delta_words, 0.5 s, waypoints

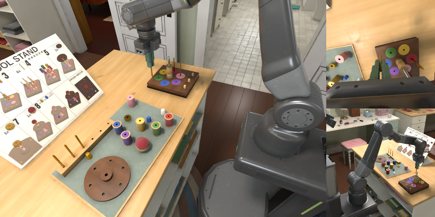R -80 416 685, 0 100 -1, 58 1 81, 5. Base. Camera 541, -5 71 70, 100 6 0

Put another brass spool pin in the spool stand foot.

R right 48 down 7 away 74 tipaway 0 close 5 B500500500
